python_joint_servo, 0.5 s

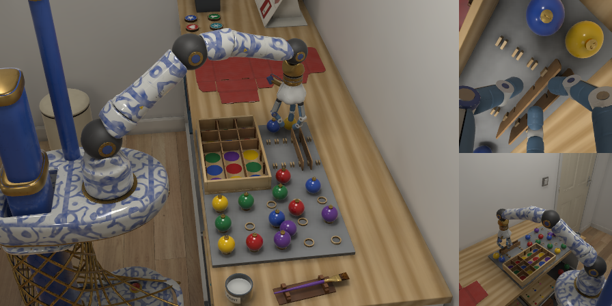R joints -19 47 -4 62 3 72 8, 623 168 97, 0 0 -100, 99 11 0, 31, tips 0 -23 147, 20 12 147, -21 12 147. Torso joints 499. Base. Camera 254 -1313 1191, 9 77 -63, 99 -12 0
arm.servo_j([-0.327, 0.812, -0.070, 1.076, 0.052, 1.259, 0.148])
arm.gripper.move(0.031)
arm.move_thumb(0.000, -0.023, 0.147)
arm.move_index(0.020, 0.012, 0.147)
arm.move_middle(-0.021, 0.012, 0.147)
torso.move(0.499)
base.move(0.000, 0.000, 0.000)

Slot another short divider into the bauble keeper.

arm.servo_j([-0.318, 0.910, -0.085, 0.949, 0.084, 1.287, 0.249])
arm.move_index(0.020, 0.011, 0.147)
arm.move_middle(-0.020, 0.012, 0.147)
